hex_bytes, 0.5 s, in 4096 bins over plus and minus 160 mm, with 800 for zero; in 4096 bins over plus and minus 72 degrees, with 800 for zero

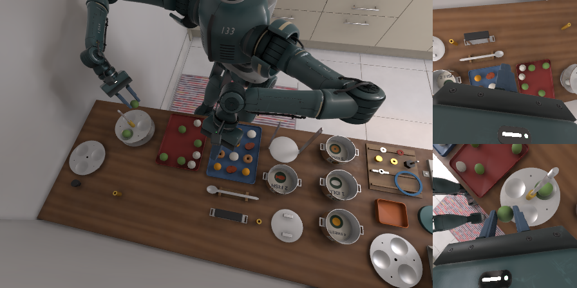R -398 690 480, 37 86 -35, -68 -1 -74, 35. L -40 588 199, -27 86 -42, -84 0 54, 0. Base. Camera 833, -5 93 37, 100 6 0

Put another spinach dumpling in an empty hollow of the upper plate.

69DA717B2800800800BAB800800800800800800FFF800800800
